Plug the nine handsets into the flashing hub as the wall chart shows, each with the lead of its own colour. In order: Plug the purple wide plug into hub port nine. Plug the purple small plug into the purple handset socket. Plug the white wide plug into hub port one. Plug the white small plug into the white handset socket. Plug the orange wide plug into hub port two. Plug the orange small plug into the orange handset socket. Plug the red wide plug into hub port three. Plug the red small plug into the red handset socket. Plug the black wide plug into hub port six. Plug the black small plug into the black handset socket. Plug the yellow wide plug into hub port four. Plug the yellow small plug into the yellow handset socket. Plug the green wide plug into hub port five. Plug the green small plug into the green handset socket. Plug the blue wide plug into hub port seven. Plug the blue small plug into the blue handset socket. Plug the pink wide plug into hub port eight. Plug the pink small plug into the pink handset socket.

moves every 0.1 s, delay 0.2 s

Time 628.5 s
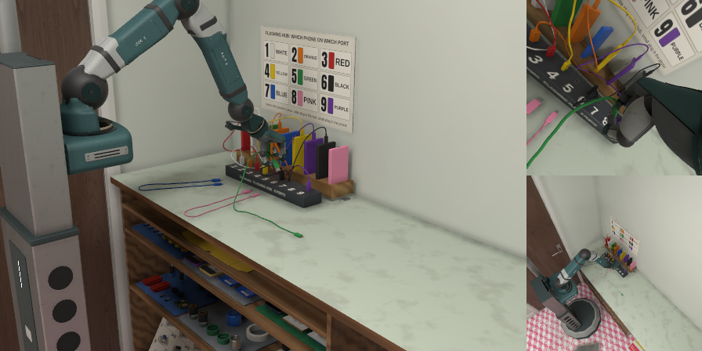C519 R507660737509600498579494562004t518533606i518559609m507545562e446532693

R491499546505499504500
R504502546504500503500
R511509540503500503500
R513515531502500502500
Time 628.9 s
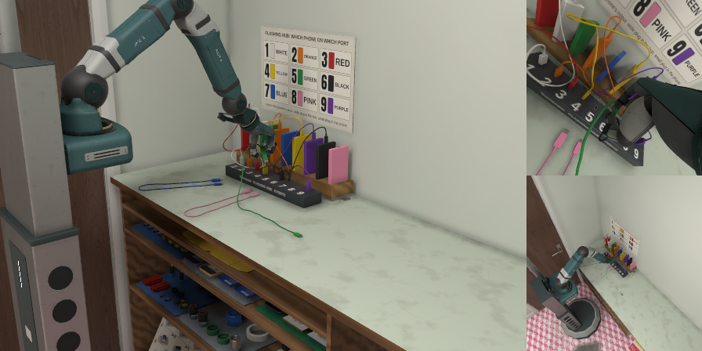C519 R500659758503600505578495562004t518533606i518559609m507545562e441535702

R510519518
R506520508
R502513502
Ri502488494
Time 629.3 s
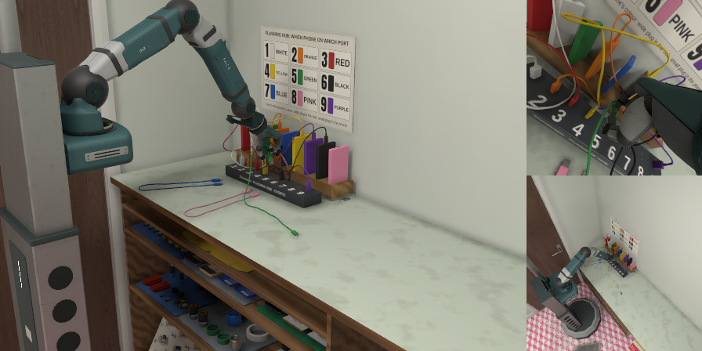C519 R504666767500600506578496562004t518533606i518559609m507545562e444543707

hold
hold
R501507500t501512494i503487493
R501515500t501513493i503486492
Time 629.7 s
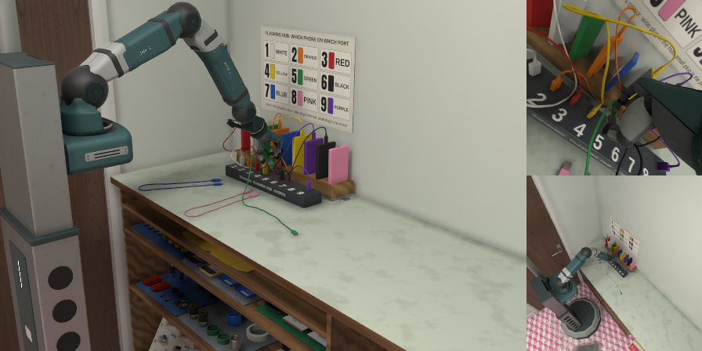C519 R505668767501600507578495562004t518533606i518559609m507545562e445546708

R501516500
R500512499t501514493i500486491
R500509499
R501506499
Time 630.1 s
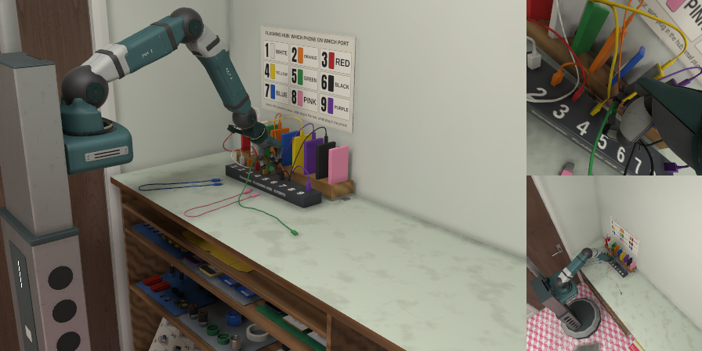C519 R505673767501600507578495562004t518533606i522559609m507545562e446550709

R502504498500500500500
R502503497
R502503496
R503502495500500500500
